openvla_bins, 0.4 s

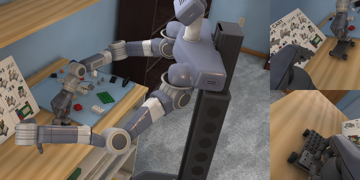R -333 135 1688, -13 85 51, -45 41 -79, 7, tips 17 31 107, 18 62 108, 6 44 64, -10 42 57, -22 41 51. L -371 182 1379, 2 62 78, 42 71 -57, 96, tips 15 12 123, 21 -106 124, 4 -106 125, -13 -107 122, -28 -104 102. Base. Camera 1098, 11 -84 -53

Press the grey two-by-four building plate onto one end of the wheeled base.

129 132 128 128 126 127 0 128 128 128 128 128 128 128 128 128 128 128 128 128 128 128 128 128 128 128 128 128 255 128 128 128 128 128 128 128 128 128 128 128 128 128 128 128 128 128 128
